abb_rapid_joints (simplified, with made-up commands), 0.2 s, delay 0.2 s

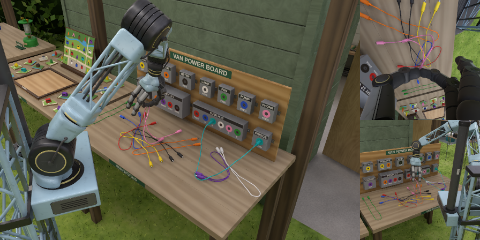R joints 8 39 61 112 -28 53 -127, 479 394 220, -17 10 -98, -96 -24 14, 0, tips 0 -10 159, 30 95 177, 0 7 162, -30 94 176. Torso joints 533. Base. Camera 178 -888 985, 29 79 -54, 94 -34 1
MoveAbsJ [8.0,38.7,61.3,112.2,-28.2,52.9,-127.2], v10, fine, tool0;
g_MoveTo 0.0;
Set_thumb [0.0,-10.3,159.0];
Set_index [30.3,94.6,176.6];
Set_middle [0.0,7.1,162.1];
Set_ring [-30.3,94.3,176.0];
Set_torso [532.7];
Set_base [0.0,0.0,0.0];

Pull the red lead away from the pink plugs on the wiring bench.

MoveAbsJ [3.5,38.9,55.8,125.5,-33.8,38.1,-118.8], v400, fine, tool0;
Set_thumb [0.0,13.6,140.1];
Set_index [30.3,93.7,176.5];
Set_middle [0.0,-29.9,129.1];
Set_ring [-30.3,94.4,175.9];
Set_base [-0.1,0.0,0.0];
